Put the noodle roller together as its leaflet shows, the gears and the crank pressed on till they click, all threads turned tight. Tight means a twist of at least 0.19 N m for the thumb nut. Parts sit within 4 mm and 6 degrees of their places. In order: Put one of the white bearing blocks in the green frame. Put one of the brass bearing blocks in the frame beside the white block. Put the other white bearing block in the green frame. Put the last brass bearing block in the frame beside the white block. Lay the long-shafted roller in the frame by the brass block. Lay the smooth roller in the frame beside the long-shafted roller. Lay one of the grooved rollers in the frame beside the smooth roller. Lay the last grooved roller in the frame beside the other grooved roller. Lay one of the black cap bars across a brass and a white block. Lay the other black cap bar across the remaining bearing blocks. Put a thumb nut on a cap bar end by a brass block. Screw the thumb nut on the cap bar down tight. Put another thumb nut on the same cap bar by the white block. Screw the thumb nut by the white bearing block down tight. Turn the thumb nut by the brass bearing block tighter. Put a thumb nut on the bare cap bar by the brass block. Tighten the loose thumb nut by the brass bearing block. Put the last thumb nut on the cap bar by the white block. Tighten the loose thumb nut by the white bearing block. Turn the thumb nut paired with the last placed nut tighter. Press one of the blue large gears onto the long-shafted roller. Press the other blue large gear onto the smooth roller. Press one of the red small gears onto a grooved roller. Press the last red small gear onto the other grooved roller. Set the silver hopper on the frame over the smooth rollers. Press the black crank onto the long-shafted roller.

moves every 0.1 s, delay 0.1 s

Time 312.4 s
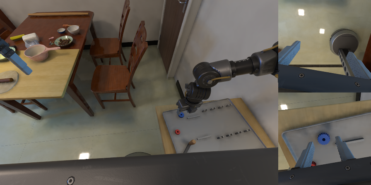C556 R561658322501600500597499524050e614559322 L393572319500600500599500489110e362497265 E497556

R499509498500501501500
R500514497
R500517497500501500500
R499516498
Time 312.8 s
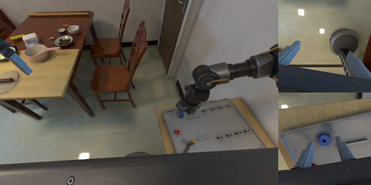C556 R561662321500600500597500523050e614561322 L393572319500600500599500489110e362497265 E497556

R499511499
R500506500
hold
hold
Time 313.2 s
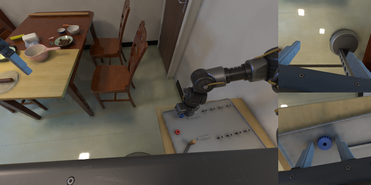C556 R561667321500600500597500523050e613565321 L393572319500600500599500489110e362497265 E497556

R500499500500500500460
R500499500500500500460
R500500500500500500460
R500500500500500500465
hold
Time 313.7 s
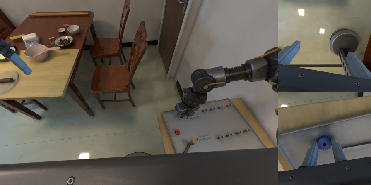C556 R561667321500600500597500523030e613565321 L393572319500600500599500489110e362497265 E497556

hold
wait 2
R500491500e501492501
R501481501501501501500e504483500
R504468508501502504500
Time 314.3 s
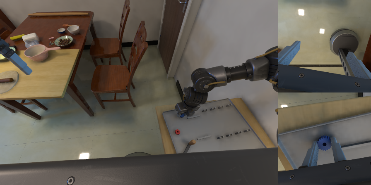C556 R561664321500600500597500523030e613565321 L393572319500600500599500489110e362497265 E497556

R508459516502503508500
R514452526503504512500
R518451533504505516500
R520450538504506518500
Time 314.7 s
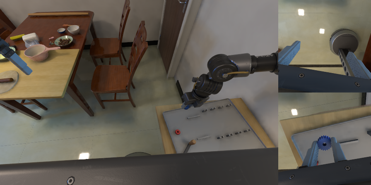C556 R565648328488599504598511518030e624554315 L393573319500600500599500489110e362497265 E497556

R519451538504506518500e537483458
R517453536504505517500e527484465
R515459531503504515500
R512469524502503512500
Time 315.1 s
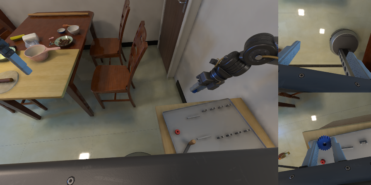C556 R572628343465593511593534512030e639546298 L393572319500600500599500489110e362497265 E497556

R508480515501502508500
R504490508
hold
hold
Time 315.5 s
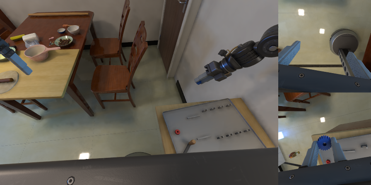C556 R575621349456589513590543511030e643545293 L393572319500600500599500489110e362497265 E497556

hold
hold
hold
hold
hold
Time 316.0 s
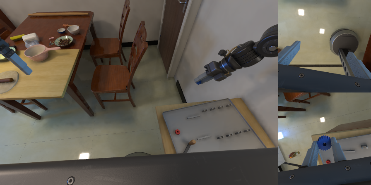C556 R575621349456589513590543511030e643545293 L393573319500600500599500489110e362497265 E497556

R500500499
hold
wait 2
B497500500
B488500502
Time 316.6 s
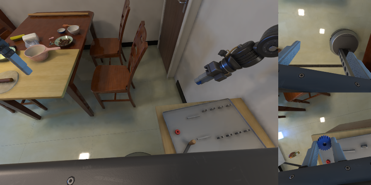C556 R575621349456589513590543511030e643545293 L393573319500600500599500489110e362497265 E497556

B475500502
B462500500
R500497494501501500500 B451501497
B443501500
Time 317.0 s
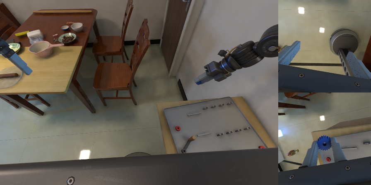C556 R575622348456589512590543510030e643544291 L393573318500600499599500489110e363497264 E497556

R502499498 B438501502
B435501505
B438501505
B442501506
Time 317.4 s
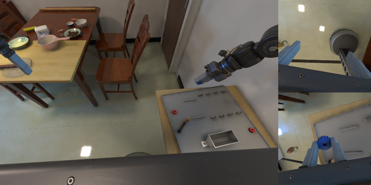C556 R575621349456589513590543510030e643545293 L393572319500600500599500489110e362497266 E497556

B448501506
B457501506
B470501505
B484501503
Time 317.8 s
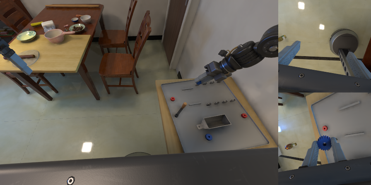C556 R575621349456589513590543510030e643545294 L393572319500600500599500489110e362497267 E497556

B495501500
B500501495
B501501487
B501501477
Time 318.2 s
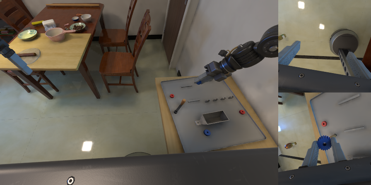C556 R575621349456589513590543510030e643545293 L393573319500600500599500489110e362497265 E497556

R502499497 L502498497 B500501468
B500501460
L502500501 B500501454
B500501447
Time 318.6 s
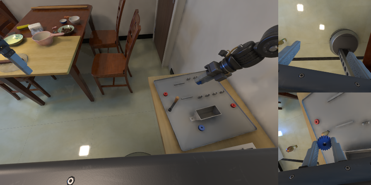C556 R575621349456589513590543510030e643545293 L394572319500600500599500489110e362497266 E497556

R500500500 B500501440
B500501435
L501499499 B500501429
R502500499 B500501425
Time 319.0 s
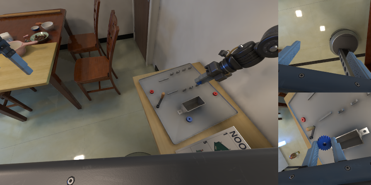C556 R575621348456589513590543510030e644545292 L394573319500600500599500489110e363497266 E497556

B500501421
B500501420
B500501417
B501501416
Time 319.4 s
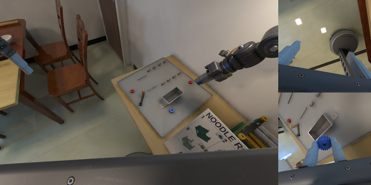C556 R575621348456589513590543510030e644545292 L394573319500600500599500489110e362497266 E497556

B501501416
B500502416
B500502417
B501502419
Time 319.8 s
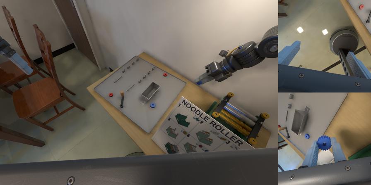C556 R575621348456589513590543510030e644545292 L394573319500600500599500489110e362497266 E497556

B501502422
B500502424
L500500500 B500502430
B501502435
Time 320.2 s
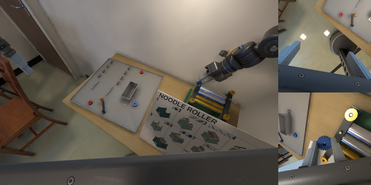C556 R575621348456589513590543510030e644545292 L394573319500600500599500489110e363497266 E497556

B501502441
B501502446
R499500500 B501502453
R498499500 L499500499 B501502460
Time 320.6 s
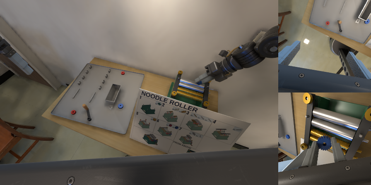C556 R575621348456589513590543510030e643545292 L394573319500600500599500489110e362497266 E497556

B501502469
B501502477
R499500500 L498500499 B501502485
R498500501 L498500499
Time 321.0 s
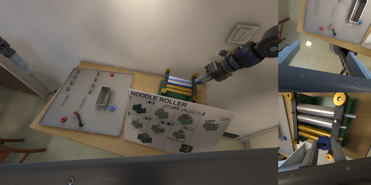C556 R575621349456589513590543510030e643545293 L394572319500600500599500489110e362497266 E497556

hold
hold
hold
hold
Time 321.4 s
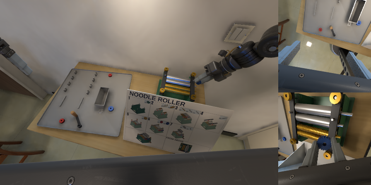C556 R575621349456589513590543510030e643545293 L393573319500600500599500489110e362497266 E497556

R508499504500501504500 B500500500
R518499510501502510500
R532498517502505519500
R541498522502506527500
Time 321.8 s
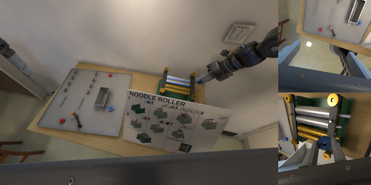C556 R578621351451586514587548509030e645546290 L393573319500600500599500489110e363497265 E497556

R543504524502507534500
R538511523502507538500
R525519515501506535500
R511523508501505529500
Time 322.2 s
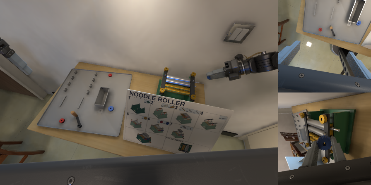C556 R593622360421557520559581503030e649556283 L393572319500600500599500489110e362497266 E497556

R502524503501504526500
R500526502500503526500
R500527501499502527500
R498527500499501524500
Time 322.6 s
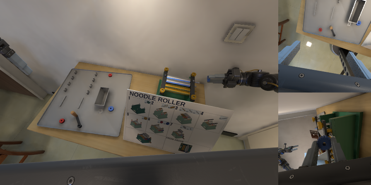C556 R597631362406524525525597502030e645575284 L393573319500600500599500489110e362497266 E497556

R494520500499501517500
R491510501500501510500
R493503501
R497500500500500501500
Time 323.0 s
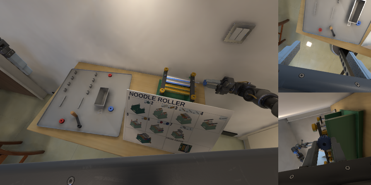C556 R596640362403500526501600500030e635594286 L393572319500600500599500489110e362497265 E497556

R499500500
hold
hold
hold
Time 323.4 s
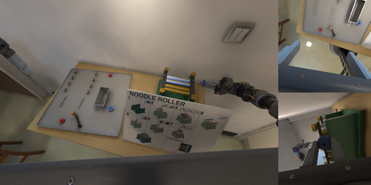C556 R595640363403500526500600500030e635595286 L393572319500600500599500489110e362497266 E497556

hold
hold
R499500500
R499499500
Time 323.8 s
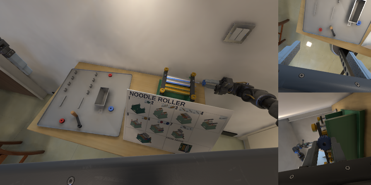C556 R595640363403500526500600500030e635595286 L393573319500600500599500489110e362497266 E497556

hold
hold
R500500500
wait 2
R498500499
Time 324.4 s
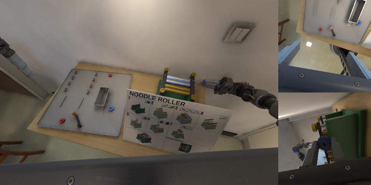C556 R595639363403500526500600500030e635595286 L393572319500600500599500489110e362497266 E497556

R495500498
R494500497
R494500497
R495500497
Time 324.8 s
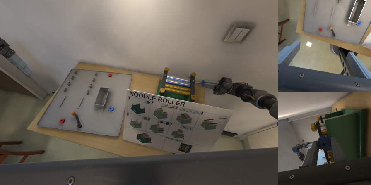C556 R593640362403500526500600500030e635595285 L393572319500600500599500489110e362497266 E497556

R495500498
R495500498
R494500499
R495500500
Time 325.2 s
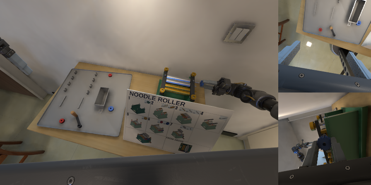C556 R591640361403500526500600500030e636595284 L393572319500600500599500489110e362497266 E497556

R496500501
R497499500
R498499500
R498500500
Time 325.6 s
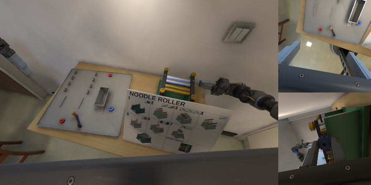C556 R589640361403500526500600500030e636595284 L393573319500600500599500489110e362497266 E497556

R497500501
R496500501
R495500502
R495500501
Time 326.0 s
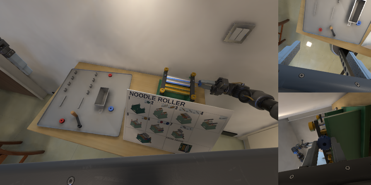C556 R588640362403500526500600500030e636595284 L393572319500600500599500489110e362497266 E497556

R494500501
R495500501
R494500501
R495500502
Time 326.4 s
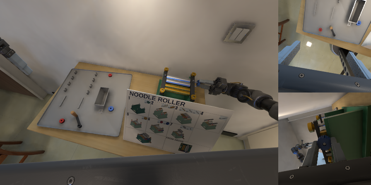C556 R586640362403500526500600500030e636595285 L393572319500600500599500489110e362497266 E497556

R494500502
R495500501
R494500501
R495500501
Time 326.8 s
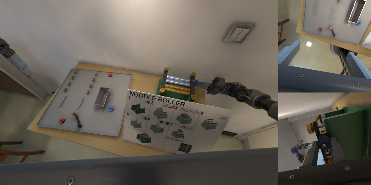C556 R584640363403500526500600500030e636595285 L393573319500600500599500489110e362497266 E497556

R496500501
hold
hold
hold
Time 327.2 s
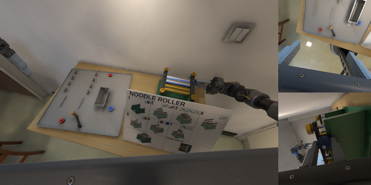C556 R583640363403500526500600500030e635595285 L393573319500600500599500489110e362497266 E497556

R499500500
R498500501
R496500501
R495500501
R495500501
R493500502
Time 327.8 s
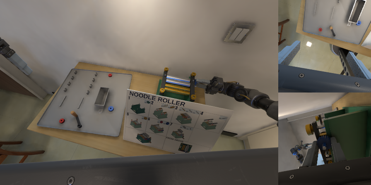C556 R582640363403500526500600500030e635595285 L393572319500600500599500489110e362497266 E497556

R492500502
R490500502
R489500502
R488500503500499500500 L497501500
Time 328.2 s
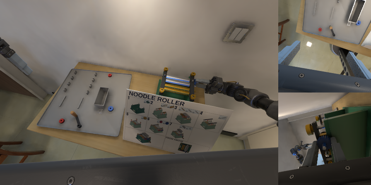C556 R581640364403500526500600500030e634595286 L393572319500600500599500489110e362497266 E497556

hold
hold
hold
R492500502
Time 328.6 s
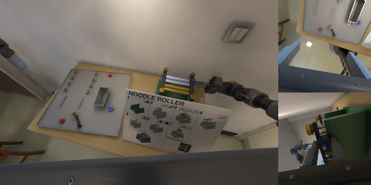C556 R581640364403500525500600500030e634595286 L393572319500600500599500489110e361497266 E497556

R494500501
R498500500
R501500499 L498501502
R502500499
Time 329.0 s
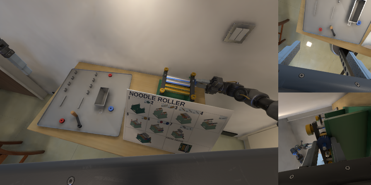C556 R582640363403500525500600500030e635595286 L393572319500600500599500489110e362497265 E497556

R503500499
R504500499 L502500500
hold
hold
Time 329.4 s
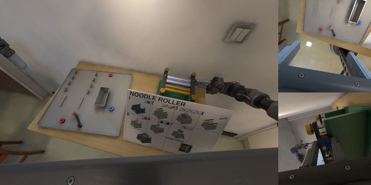C556 R583640363403500525500600500030e635595286 L394573319500600500599500489110e362497266 E497556

hold
hold
R501500500 B500500500
hold
hold
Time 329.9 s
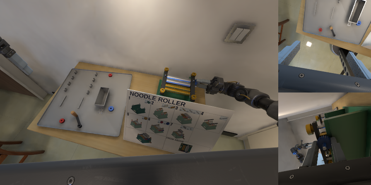C556 R582639363403500525500600500030e635595286 L394573319500600500599500489110e363497266 E497556

hold
R501500499500500500514
hold
hold
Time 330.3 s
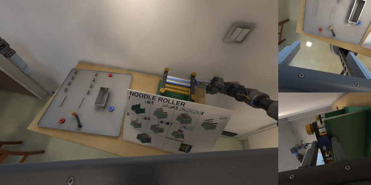C556 R582640363403500525500600500039e635595286 L394573319500600500599500489110e362497266 E497556

hold
hold
hold
R507500498
R515498496
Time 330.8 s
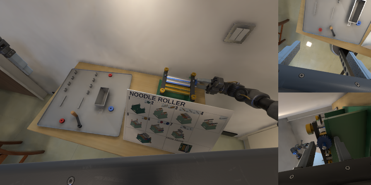C556 R583640363403500525500600500044e635595285 L394573319500600500599500489110e362497266 E497556

R517492495
R514483496500500500504
R508470498
R503460499500500500507
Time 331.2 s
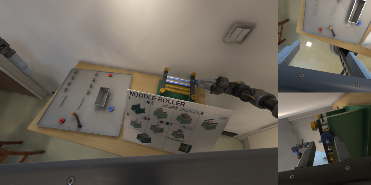C556 R588637361403500525500600500044e638593283 L394573319500600500599500489110e362497266 E497556

R500457500
R500459500
R500467500
R500478499500500500500
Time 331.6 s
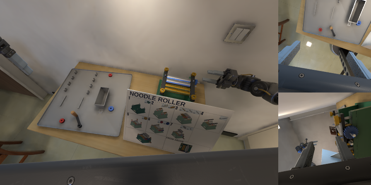C556 R589620362403500525500600500051e644584279 L394573319500600500599500489110e362497266 E497556

R500489500
R500496500
hold
hold
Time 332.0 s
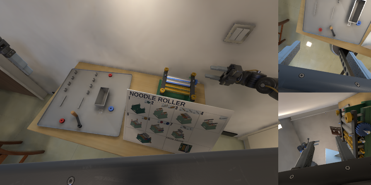C556 R589615361403500525500600500051e646581277 L394573319500600500599500489110e362497266 E497556

hold
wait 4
R491501501501500495500
R481502502502500488500
R467503504503499480500
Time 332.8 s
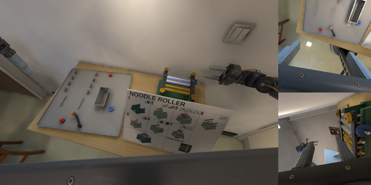C556 R586615362403504525504600501051e646580278 L394573319500600500599500489110e362497266 E497556

R455506505503498473500
R446508506504496466500
R442509506504494461500
R441508506503492460500
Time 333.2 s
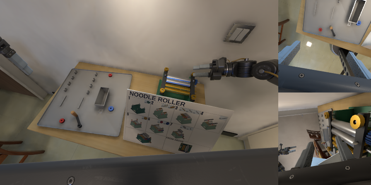C556 R568618364411539523542591507051e646571284 L394573319500600500599500489110e362497266 E497556

R442508507502490460500
R442507507501488460500
R444506507500487461500e425466577
R442505507499486461500e405461575
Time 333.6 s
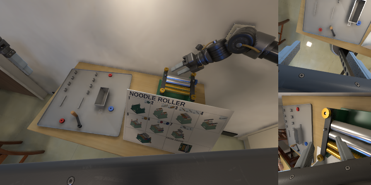C556 R544621366441580514581556519051e631562307 L394572319500600500599500489110e362497266 E497556

R444506506497486463500e390455564
R448514504496487467500e382459548
R457525504495489471500e386467530
R471537503496492480500e411489515
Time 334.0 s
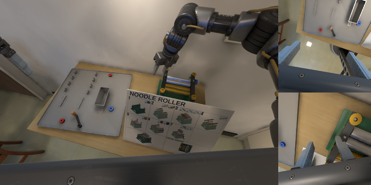C556 R524626368484599504593514535051e591546332 L394573319500600500599500489110e363498266 E497556

R483542502497495488500e438510506
R493536501499498494500
R498526500
R500514499
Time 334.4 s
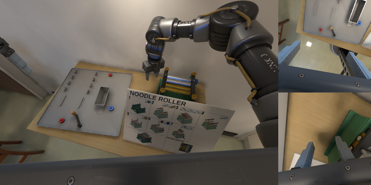C556 R517639369500600500591500541051e563545336 L394572319500600500599500489110e363497265 E497556

hold
hold
hold
hold
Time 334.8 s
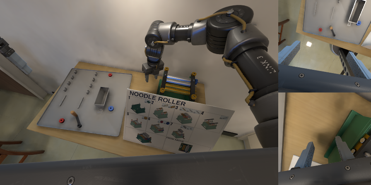C556 R517641369500600500591500541051e562548337 L394572319500600500599500489110e363497266 E497556

B500500505
B500500519
R499500500 B501500538
R497499499 L497500498 B501500553
